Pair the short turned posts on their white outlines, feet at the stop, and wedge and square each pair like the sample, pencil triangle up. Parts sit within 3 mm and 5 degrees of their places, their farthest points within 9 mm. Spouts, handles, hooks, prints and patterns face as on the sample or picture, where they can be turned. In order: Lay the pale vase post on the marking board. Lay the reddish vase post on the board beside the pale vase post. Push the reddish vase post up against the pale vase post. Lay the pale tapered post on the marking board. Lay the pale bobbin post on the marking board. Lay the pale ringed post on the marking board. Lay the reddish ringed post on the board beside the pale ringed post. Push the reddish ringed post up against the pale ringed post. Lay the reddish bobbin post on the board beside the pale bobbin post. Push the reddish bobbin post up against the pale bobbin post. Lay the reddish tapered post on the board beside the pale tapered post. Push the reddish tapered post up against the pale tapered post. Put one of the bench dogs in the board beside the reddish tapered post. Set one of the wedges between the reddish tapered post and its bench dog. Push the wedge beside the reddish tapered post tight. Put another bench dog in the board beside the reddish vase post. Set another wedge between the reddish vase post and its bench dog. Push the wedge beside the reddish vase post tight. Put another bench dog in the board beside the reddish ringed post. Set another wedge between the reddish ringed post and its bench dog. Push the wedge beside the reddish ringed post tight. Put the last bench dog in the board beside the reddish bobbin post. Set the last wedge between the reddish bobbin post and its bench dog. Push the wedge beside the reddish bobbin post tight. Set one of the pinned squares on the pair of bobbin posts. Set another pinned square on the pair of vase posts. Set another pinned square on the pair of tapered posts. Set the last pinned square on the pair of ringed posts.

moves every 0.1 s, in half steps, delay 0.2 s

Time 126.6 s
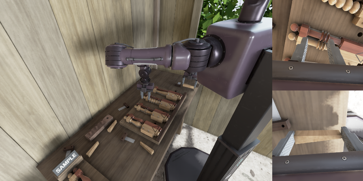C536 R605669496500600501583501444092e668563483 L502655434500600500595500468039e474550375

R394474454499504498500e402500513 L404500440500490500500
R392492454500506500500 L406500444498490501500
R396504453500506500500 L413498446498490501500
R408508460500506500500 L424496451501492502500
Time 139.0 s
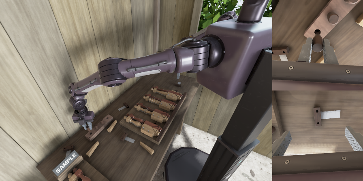C536 R589655513499600500549500587110e646543487 L414663381500600500600500501021e474555354

L602474513502516499500
L618486515500520500500
L624494516499520498500
L623498518500520497500e521504461
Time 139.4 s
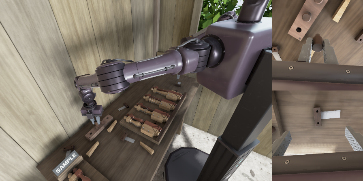C536 R589655513499600500549500587110e646543487 L431655383499600500600501491021e478550338

L620500518502520499500e519508467
L622498517500520500500e514506475
L624498516500520500500
L622498514500520497500
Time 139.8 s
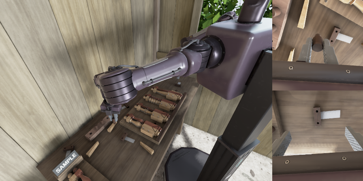C536 R589655513499600500549500587110e646543487 L458654387499600500597501476021e483551326

L621498515500520497500
L620500518500520500500
L622500517500520500500
L621502515502518499500
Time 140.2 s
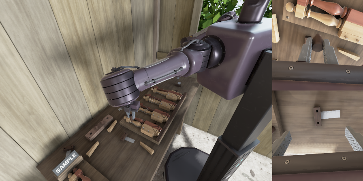C536 R589655513499600500549500587110e646543487 L488654391499600500591501459021e484551325

L616508516502518499500
L602528513500518500500
L586548511500514500500
L553550506500508500500
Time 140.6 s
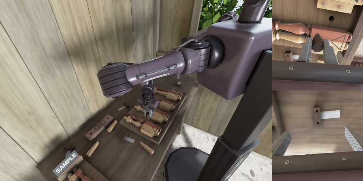C536 R589655513499600500549500587110e646543487 L513657395499600501585501447021e477552339

L523538501
L506520498
hold
hold
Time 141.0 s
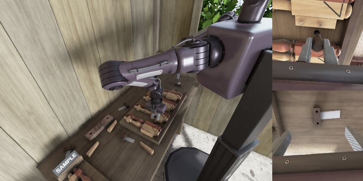C536 R589655513499600500549501587110e646543487 L520666396499600500583501444021e475556350

hold
hold
hold
L501500502
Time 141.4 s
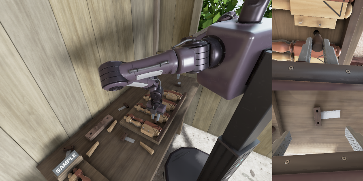C536 R589655513499600500549500587110e646543487 L520666396500600501583501444021e475556350

hold
L502500499
hold
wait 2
L502504499
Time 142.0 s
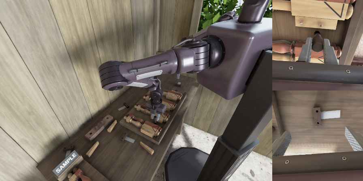C536 R589655513499600500549500587110e646543487 L520666396500600501583501444021e475556350

L500508500499502498500
L499510498
L500510500
L502510499
L502510499
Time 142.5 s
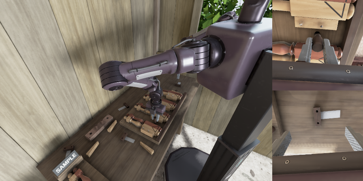C536 R589655513499600500549500587110e646543487 L519668396500600500582500443021e475557351

L502510499
L502510499
L502508499
L502510499
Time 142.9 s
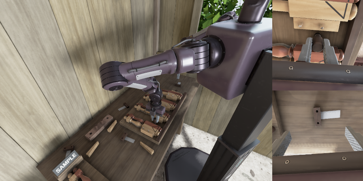C536 R589655513499600500549500587110e646543487 L519671396500600500582500443021e475558352

L502514499
L502514499
L500514497
L500514497
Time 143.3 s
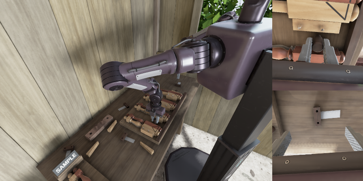C536 R589655513499600500549500587110e646543487 L519673396500600500582500443021e475559354

L502516499
L502516499
L500516497
L500512497
